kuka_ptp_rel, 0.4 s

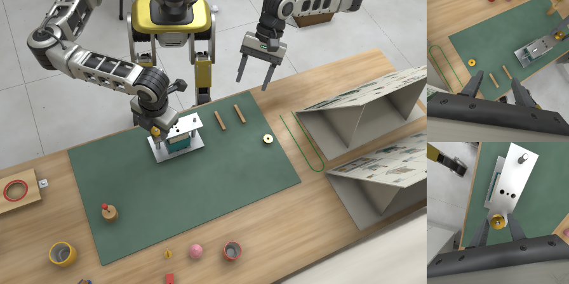R joints 93 22 -81 81 -88 101 -80, 494 -80 124, 0 0 -100, 65 76 0, 40. L joints 104 67 -79 132 -90 80 42, 395 187 189, 46 -23 -86, -43 -90 1, 62. Torso joints 324. Base. Camera 949 -64 959, -44 14 -89, 12 99 10

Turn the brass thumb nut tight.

R: PTP_REL {A1 -0.07, A2 -0.11, A3 0.06, A4 -0.13, A5 -0.08, A6 0.04, A7 -9.74}
R: GRIP(0.4)
